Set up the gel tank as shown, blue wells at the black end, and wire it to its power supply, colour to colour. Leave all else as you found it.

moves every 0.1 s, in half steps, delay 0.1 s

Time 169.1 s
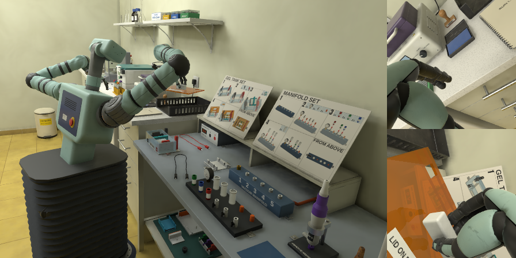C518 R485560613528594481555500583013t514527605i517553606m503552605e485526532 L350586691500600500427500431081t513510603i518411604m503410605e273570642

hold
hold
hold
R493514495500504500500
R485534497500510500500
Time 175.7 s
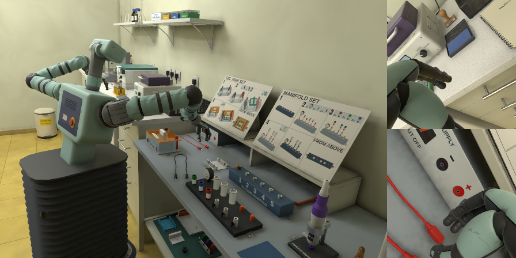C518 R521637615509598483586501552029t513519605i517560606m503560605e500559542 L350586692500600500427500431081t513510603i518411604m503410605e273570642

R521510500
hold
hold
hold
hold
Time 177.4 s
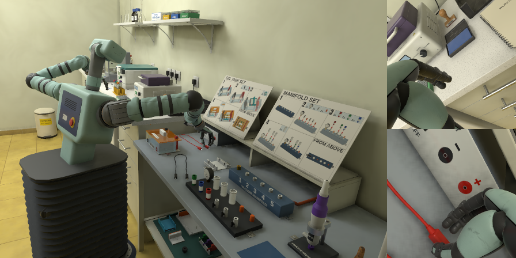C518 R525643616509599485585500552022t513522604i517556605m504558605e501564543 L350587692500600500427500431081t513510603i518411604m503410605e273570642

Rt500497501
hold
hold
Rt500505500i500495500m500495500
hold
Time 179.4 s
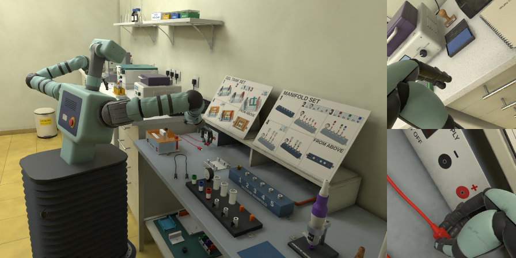C518 R525639616511598486579500561008t513529604i519549605m504549606e501563540 L350587692500600500427500431081t513510603i518411604m503410605e273570641

R497492500500468500500
R497494503500466500500
R497494503501464502500
R498494501501464502500e501498486
R498494501502466499500
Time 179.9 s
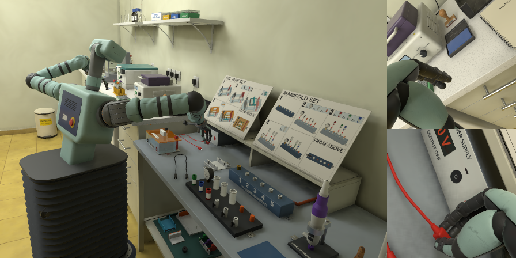C518 R524638617514598490557500582008t513529604i519549605m504549606e502564535 L350587692500600500427500431081t513510603i518411604m503410605e273570642

R497496503500466500500
R497496503500466500500
R498494501501464502500
R497494500501464502500
R497496500500466500500
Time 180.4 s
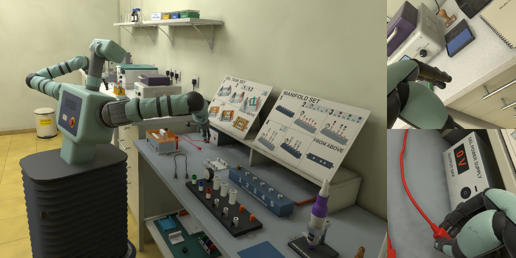C518 R524638618516599495527500596008t513529604i519549605m504549606e502563532 L350587692500600500427500431081t513510603i518411604m503410605e273570642

R498494501500466500500
R497494503500464500500
R497494503500464500500
R498496501500464500500
R498496501500464500500
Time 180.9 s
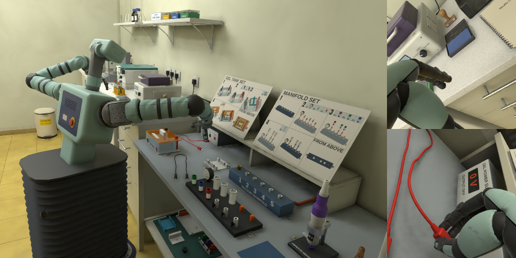C518 R523637620517599500494501600008t513529604i519549605m504549606e503566530 L350586692500600500427500431081t513510603i518411604m503410605e273570642

R497494503500464500500
R497494503500464500500
R500496503502468499500
R504496505503472500500
R509496508500476500500e498516525
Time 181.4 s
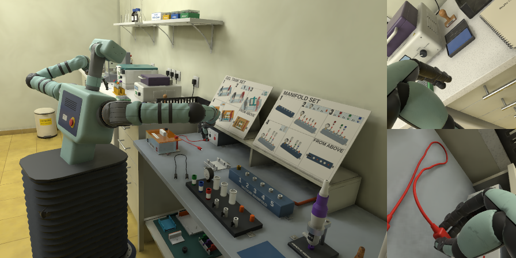C518 R524636622516598507460500592008t513529604i519549605m504549606e503576532 L350586692500600500427500431081t513510603i518411604m503410605e273570642

R516496510500484500500
R518496509500492500500
R516496507
R512496505
hold
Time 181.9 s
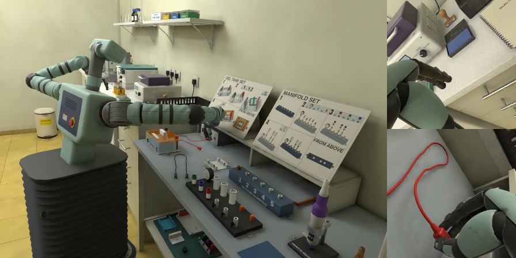C518 R528636624515599508453500588008t513529604i519549605m504549606e503578538 L350586692500600500427500431081t513510603i518411604m503410605e273570641

hold
hold
R502496499
R507496502
R508498503500498500500
R508498503
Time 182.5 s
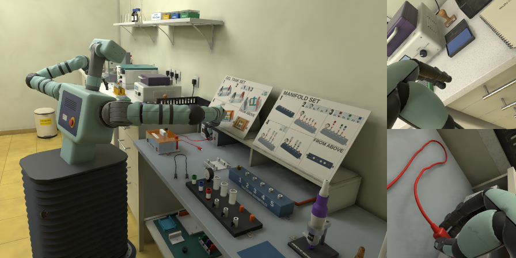C518 R529636625515599508453500588008t513529604i519549605m504549606e503579539 L350586692500600500427500431081t513510603i518411604m503410605e273570641

R507496505502500499500
R507496505
hold
R504498499
Rt499515495m500494497
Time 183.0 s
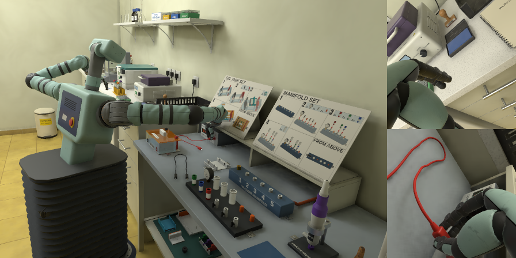C518 R530636626515598508452500588008t515529604i519549606m504549605e502579541 L349586691500600500427500431081t513510603i518411604m503410605e273570642

hold
Rt500521492i498484494m500492496
Rt502533483i497477488m501488493
Rt503537479i497474486m501486492
Ri497474485
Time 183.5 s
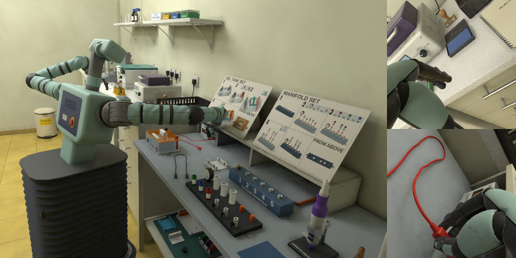C518 R531636626515598508452500588007t514529604i519548606m504549605e502580541 L350587692500600500427500431081t513510603i518411604m503410605e273570642

Rt504537478
R504496499
R507496499
R510498499
R513500500
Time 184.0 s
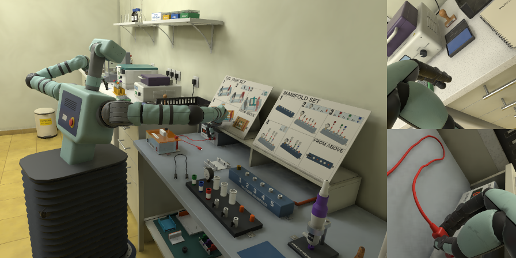C518 R531636626515598508452500588006t514529604i518548605m508548605e502580541 L350586692500600500427500431081t513510603i518411604m503410605e273570642

R516500500
R518500500
R518500500
R517500499e496512511
Rm496487494e498512507
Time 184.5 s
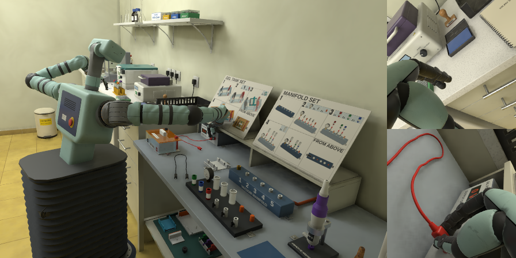C518 R533636627515599508452500588006t515529604i518548605m508549605e502582544 L349587692500600500427500431081t513510603i518411604m503410605e273570642

hold
hold
hold
R505498496
R496498495
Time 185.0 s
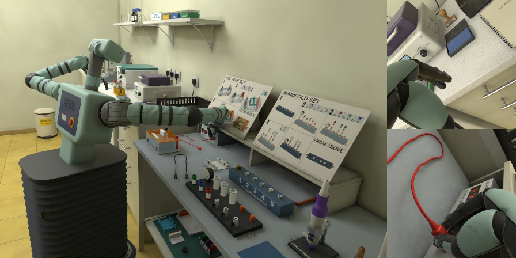C518 R533636627515598509452500588006t516530604i518549606m505550605e502582544 L349587692500600500427500431081t513510603i518411604m503410605e273570642

R496498495500500500500
hold
R499496496
hold
Rt503529486i499479490m500489495
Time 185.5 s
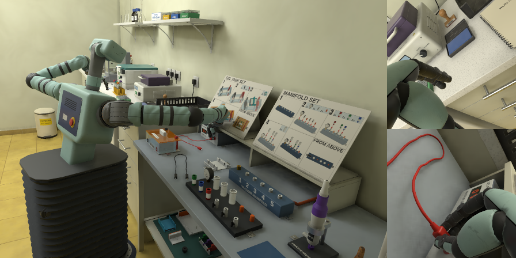C518 R533636627515598508452500588006t514530604i517549606m504550605e502582542 L350587692500600500427500431081t513510603i518411604m503410605e273570642

Rt501511497i500493498m500496499
Rt500499500i500501500m500501500
Ri500501500m500501500
Rt500499499i500502499m500502499
Rt500498499i500502499m500502499
Rt500494500i500505500m500505500
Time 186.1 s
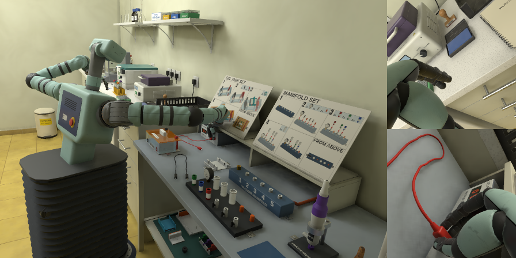C518 R533636627515598508452500588012t514528604i518552606m504552606e502582542 L350587692500600500427500431081t513510603i518411604m503410605e273570641

Rt499493501i500507500m500507500
Ri500505500m500504500
Ri500502500
hold
hold
R496488495
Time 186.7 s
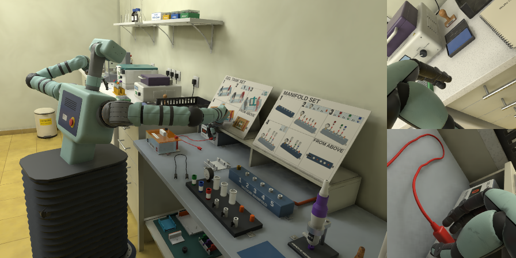C518 R533636626515598508452500588025t513521605i518558606m504558605e502582542 L350586692500600500427500431081t513510603i518411604m503410605e273570641

R493480495
R492474494500504500500
R488472492500508500500
R487474488500514500500
R486476486501520502500
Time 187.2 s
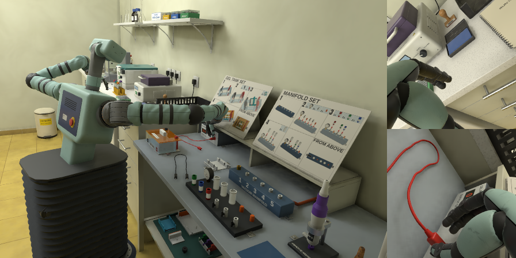C518 R531631625516598508456500590025t513521605i518558606m504558605e503578539 L350587692500600500427500431081t513510603i518411604m503410605e273570641

R486484486500526500500
R486490486500532500500
R486494486500536500500
R486496483500536500500e497464481
R486496483500534500500e495460488
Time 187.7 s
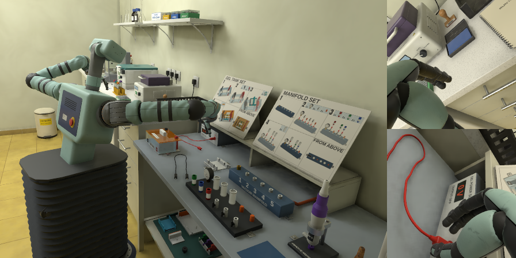C518 R527628622518598503484500599025t513521605i518558606m504558605e503571531 L350586692500600500427500431081t513510603i518411604m503410605e273570641

R484498485501534502500
R484500485500536503500
R487500485498536501500
R486502486500536500500
R484502485500536500500
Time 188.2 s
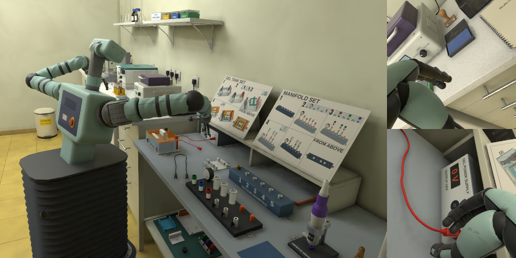C518 R523629617517599496521500598025t513521605i518558606m504558605e502560527 L350587692500600500427500431081t513510603i518411604m503410605e273570642

R484504485500536500500
R484506485500536500500
R487508485500536500500
R487510485500536500500
R486512486500536500500
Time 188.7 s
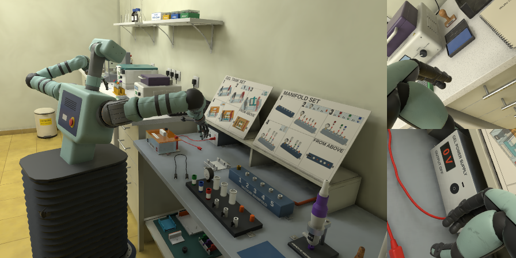C518 R519631614515598491550500587025t513521605i518558606m504558605e501559528 L350586692500600500427500431081t513510603i518411604m503410605e273570642

R486510486500536500500
R487510485500534500500
R487512485500532500500e498498525
R488516486500530500500
R491516489500524500500
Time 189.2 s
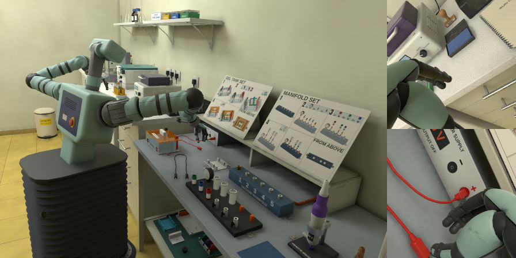C518 R515636610511599487577500564025t513521605i518558606m504558605e501559533 L350586692500600500427500431081t513510603i518411604m503410605e273570642

R492516491498516501500
R495512494498510501500
R497506497
hold
hold
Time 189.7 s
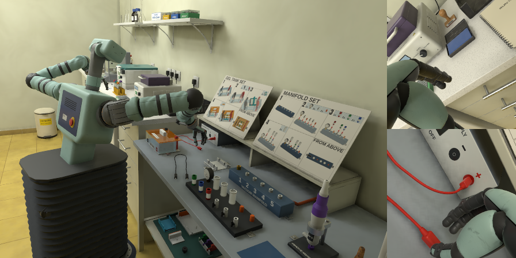C518 R514639609510598485582500557025t513521605i518558606m504558605e501561536 L350586692500600500427500431081t513510603i518411604m503410605e273570642

hold
R499504496t499501500i500499500m499499500
R499514496
R499516498500502500500m500499500
R499516498t500501500
R500514497
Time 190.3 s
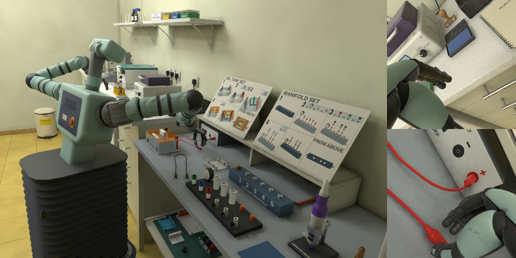C518 R514642609510598485582501557023t512521605i518557606m503557605e501562536 L350586692500600500427500431081t513510603i518411604m503410605e273570642

R500508497
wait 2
R499498498
hold
Rt500503500i500496500m500497500
Rt500506500i500494500m500495500
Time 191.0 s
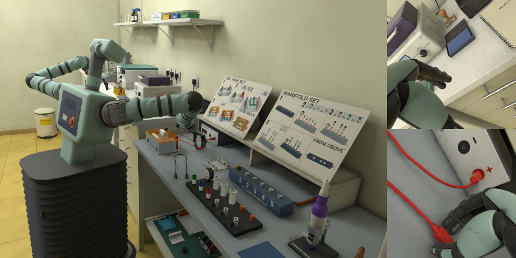C518 R514644609510598485582501557022t513522605i518557606m504557605e502564537 L350587692500600500427500431081t513510603i518411604m503410605e273570642

Ri500494500m500495500
Rt500506500i500494500m500495500
Rt500505500i500494500m500495500
Rt500501500i500498500m500495500
Rt501505498i500496498m500499499
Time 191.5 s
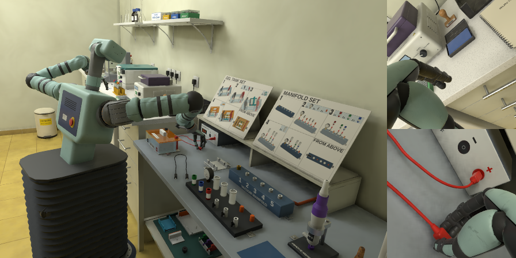C518 R514644609510598485582500557010t513528605i518550606m504551606e502564537 L350586692500600500427500431081t513510603i518411604m503410605e273570642

Rt501512496i500493497m500498498
Rt502519493i499489496m500496497
Ri499489496
Rm500494498
R500488497
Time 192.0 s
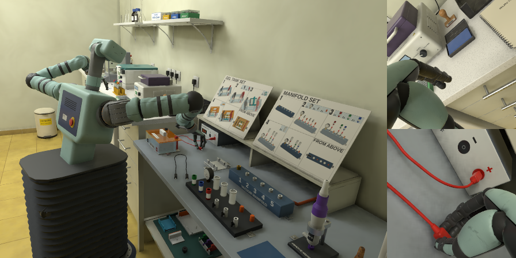C518 R514644609510598485582501557008t513529604i518549606m504550605e502564537 L350587692500600500427500431081t513510603i518411604m503410605e273570642

R500478497
R497462497
R499446498
R500430497
R496418495e491456484
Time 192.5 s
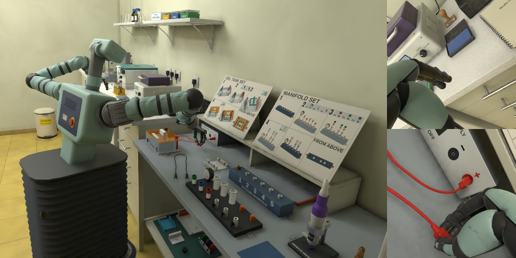C518 R514637609510598486582500557008t513529604i518549606m503550605e501560535 L350586692500600500427500431081t513510603i518411604m503410605e273570642

R488410492e486450480
R478410487
R465418477500500500500
R451424471
R439430465
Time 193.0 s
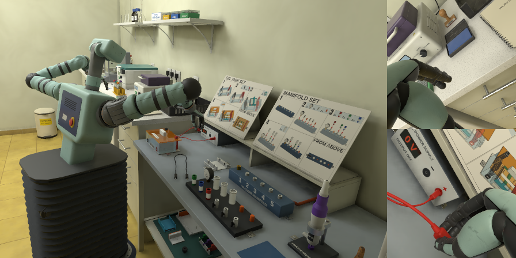C518 R509614606510599486582500557008t513529604i518549606m503550605e498548528 L350587692500600500427500431081t513510603i518411604m503410605e273570642

R432436461
R435442461
R442448466
R454458474
R466470479
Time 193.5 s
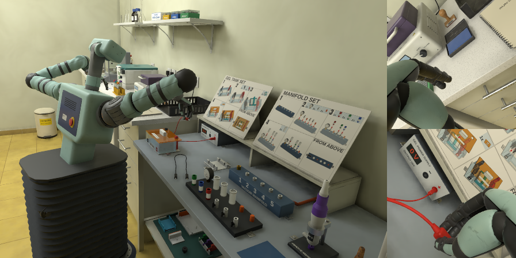C518 R492597597510599486582499557008t513529604i518549606m503550605e492538519 L350586692500600500427500431081t513510603i518411604m503410605e273570642

R481484487
hold
hold
hold
R500496497
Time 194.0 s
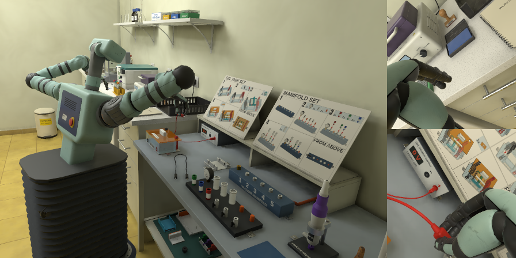C518 R488594594510598486582500557008t513529604i518549606m503550605e491536518 L350587692500600500427500431081t513510603i518411604m503410605e273570642

hold
R499498498
R496504501501498502500
R491508505504496502500
R485512507505494503500e511518507
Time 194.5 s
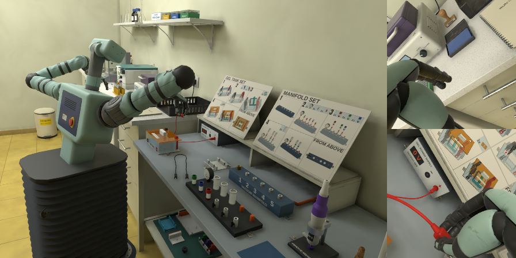C518 R487595595509599486582500558008t513529604i518549606m503550605e491536519 L350587692500600500427500431081t513510603i518411604m503410605e273570642

R482516510507492505500e518530509
R479522513508490506500e519534510
R475522514511490509500e521540509
R473524515512488511500e524552506
R473522515515488511500e524556501
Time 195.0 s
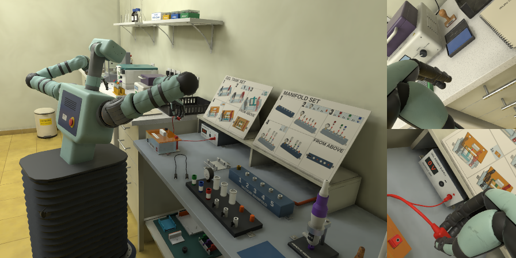C518 R481600599504600494576501564008t513529604i518549606m503550605e496546521 L350586692500600500427500431081t513510603i518411604m503410605e273570642

R475520514514488514500e523562496
R477518509516488515500e521568490
R482514507518488519500e516572479 Le503500503
R490508503520490520500e511574470
R499504498520492520500e504568462
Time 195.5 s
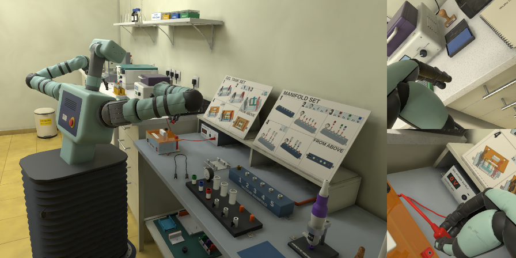C518 R475606604492599507569501572008t513529604i518549606m503550605e501560518 L350587692500600500427500431081t513510603i518411604m503410605e273570642

R508500494521496522500e498568454
R517498489519498523500e493566448
R527494482519502523500e487556438
R535492476521504522500t501516494i499488495m500494497e479546432
R541490471521508522500e474540430
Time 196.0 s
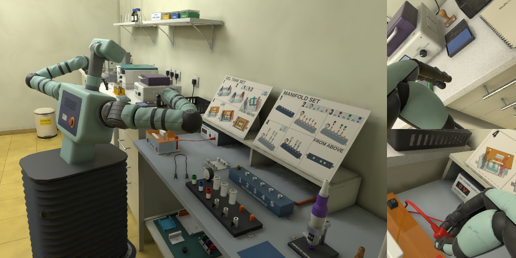C518 R479605602470591527567501574008t513529604i518549606m503550605e498580500 L350587692500600500427500431081t513510603i518411604m503410605e273570642

R542490467520510520500e470526434
R543490464517510517500e468518438
R541488462516512515500e468514443
R540490461514512514500e468512451
R540488461513512512500e468510451
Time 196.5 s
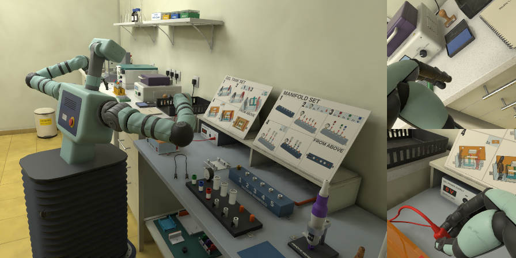C518 R489603594459580543573500568008t512529604i517549605m503550605e491584486 L350586691500600500427500431081t513510603i518411604m503410605e273569642

R537486460513514512500e469508458
R534486460512514511500e470510462
R532486460512512511500e469506461
R529484460512512508500e469502463
R527484464511510507500e473496468
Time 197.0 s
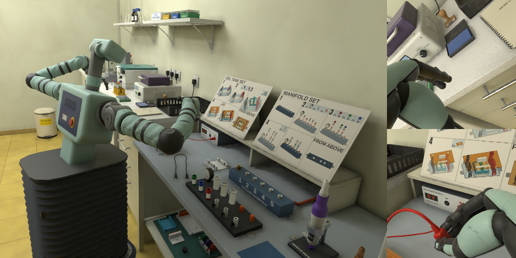C518 R500599583457568560581501558008t512529604i517549605m503550605e480587472 L350586691500600500427500431081t513510603i518411604m503410605e273570642

R522484468508510506500e478494477
R519486473507508505500e482492481
R515486477507506505500e486492486
R510490484505504503500e490496488
R505492490
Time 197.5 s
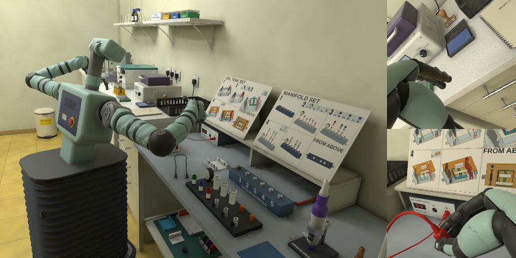C518 R506595576459561567585501552008t512529604i517549605m503550605e476586467 L350586691500600500427500431081t513510603i518411604m503410605e273569642

R502496496500502500500
R499496498
hold
hold
hold
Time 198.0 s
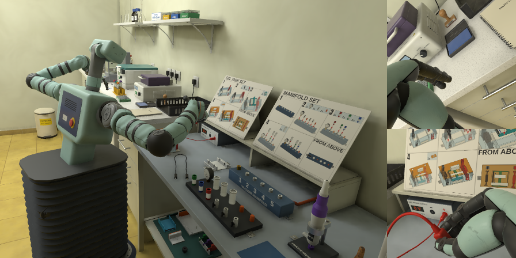C518 R507595575459560569586500551008t512529604i517549605m503550605e475585466 L350586691500600500427500431081t513510603i518411604m503410605e273570642

B501505500
B505516500
B509530499
B512542499
B514550500
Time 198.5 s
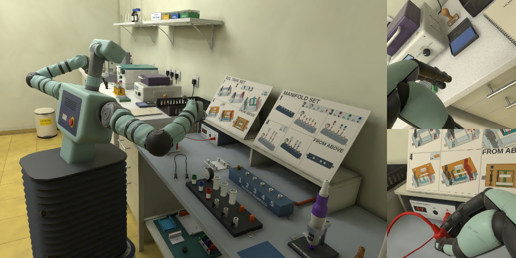C518 R504595579459560569586500551008t512529604i517549605m503550605e472585473 L348585696500600501427500431081t513510603i518411604m503410605e270570649

B516554500
B516554499
B515550499
B512541499
B509530499
